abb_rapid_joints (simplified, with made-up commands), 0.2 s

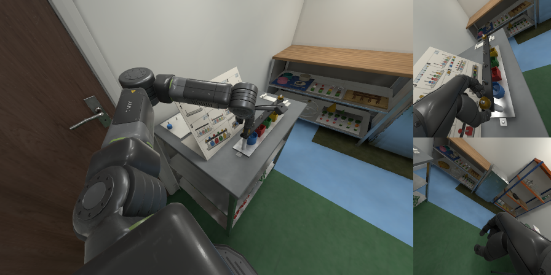R joints 141 71 -105 103 -89 82 -148, 474 -370 323, 0 0 -100, 100 0 0, 12, tips 14 28 125, 15 66 126, 6 43 74, -10 41 66, -22 39 60. L joints 114 64 -108 122 59 -83 90, 477 306 129, 0 -1 -100, -87 -49 0, 35, tips 15 -22 124, 24 -72 125, 7 -71 125, -10 -40 64, -21 -38 57. Torso joints 229. Base. Head 50 41. Camera 96 65 520, 42 58 -70, 76 -64 -8
T_ROB_R: MoveAbsJ [140.6,70.8,-104.6,103.0,-89.2,82.1,-148.1], v10, fine, tool0;
T_ROB_R: g_MoveTo 11.6;
T_ROB_R: Set_thumb [14.4,28.0,124.8];
T_ROB_R: Set_index [14.9,65.9,125.6];
T_ROB_R: Set_middle [6.4,43.3,74.3];
T_ROB_R: Set_ring [-9.8,40.6,66.0];
T_ROB_R: Set_little [-21.5,39.3,59.8];
T_ROB_L: MoveAbsJ [113.8,64.1,-107.5,121.8,58.9,-82.7,89.6], v10, fine, tool0;
T_ROB_L: g_MoveTo 34.9;
T_ROB_L: Set_thumb [15.4,-21.5,124.0];
T_ROB_L: Set_index [23.7,-71.5,125.1];
T_ROB_L: Set_middle [6.7,-71.4,125.3];
T_ROB_L: Set_ring [-10.1,-39.6,63.6];
T_ROB_L: Set_little [-21.3,-38.4,57.4];
Set_torso [229.5];
Set_base [0.0,0.0,0.0];
Set_head [50.1,40.8];

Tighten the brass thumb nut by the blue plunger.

T_ROB_R: MoveAbsJ [140.7,70.8,-104.5,102.9,-89.2,82.2,-148.2], v10, fine, tool0;
T_ROB_R: Set_thumb [14.5,27.9,124.8];
T_ROB_R: Set_index [14.8,65.7,125.6];
T_ROB_R: Set_middle [6.3,43.3,74.1];
T_ROB_R: Set_ring [-9.9,40.6,66.0];
T_ROB_R: Set_little [-21.0,39.1,59.1];
T_ROB_L: MoveAbsJ [113.4,54.5,-107.8,116.5,64.2,-98.4,114.6], v200, fine, tool0;
T_ROB_L: g_MoveTo 35.0;
T_ROB_L: Set_thumb [15.2,-21.5,124.0];
T_ROB_L: Set_index [23.7,-71.6,125.0];
T_ROB_L: Set_middle [6.7,-71.5,125.2];
T_ROB_L: Set_ring [-10.1,-39.6,65.6];
T_ROB_L: Set_little [-21.3,-38.4,59.5];
Set_torso [228.7];
Set_base [0.2,-0.2,0.0];
Set_head [49.9,40.8];
